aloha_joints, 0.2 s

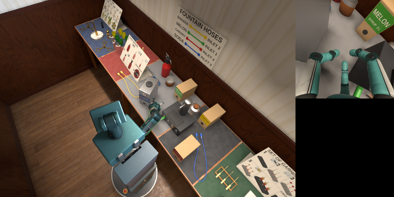R joints 89 10 104 50 -77 66, 197 -509 89, 17 -76 -63, -98 -21 -1, 32, tips 0 -24 152, 20 12 152, -21 12 152. Torso joints 714. Base. Camera -241 62 1374, 37 -36 -86, -67 -74 2
[1.547, 0.181, 1.812, 0.875, -1.340, 1.144, 0.21, 0.000, -0.024, 0.152, 0.020, 0.012, 0.152, -0.021, 0.012, 0.152, 0.714, 0.000, 0.000, 0.000]

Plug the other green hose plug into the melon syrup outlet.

[1.591, 0.127, 1.875, 0.903, -1.479, 0.997, 0.22, 0.000, -0.025, 0.152, 0.021, 0.012, 0.152, -0.021, 0.012, 0.152, 0.714, 0.000, 0.000, 0.000]
